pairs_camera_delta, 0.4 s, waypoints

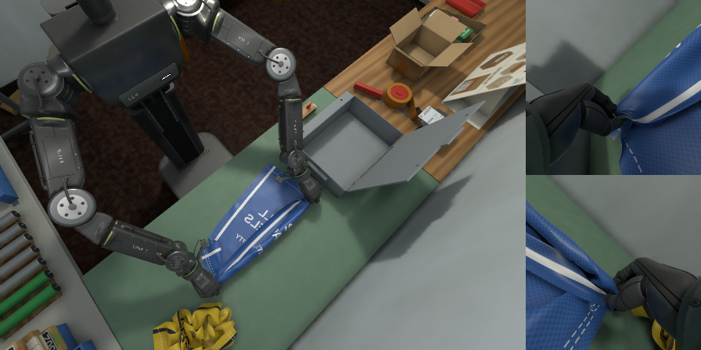R -158 376 851, 15 48 86, 65 61 -45, 1, tips 13 31 104, 18 45 106, 4 43 105, -10 39 102, -23 40 92. L 178 95 953, 14 49 86, -65 -61 45, 0, tips 13 -33 104, 18 -46 106, 3 -45 105, -11 -40 102, -24 -41 92. Base. Camera 951, -1 -35 -94

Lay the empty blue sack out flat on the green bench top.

R: position x=+1 y=+2 z=+0 rotation rx=-0.1 ry=+0.1 rz=+0.1 grip=-1 thumb thumb_x=+0 thumb_y=+9 thumb_z=-3 index index_x=-1 index_y=-6 index_z=-2 middle middle_x=+0 middle_y=-3 middle_z=-1 ring ring_x=-1 ring_y=-1 ring_z=+0 little little_x=+0 little_y=+0 little_z=+0 | L: position x=+2 y=+2 z=+0 rotation rx=+0.0 ry=+0.1 rz=-0.1 grip=-1 thumb thumb_x=+1 thumb_y=-8 thumb_z=-3 index index_x=-1 index_y=+6 index_z=-3 middle middle_x=+0 middle_y=+2 middle_z=-1 ring ring_x=+0 ring_y=+0 ring_z=+0 | base forward=+0 left=+0 turn_left=+0.0
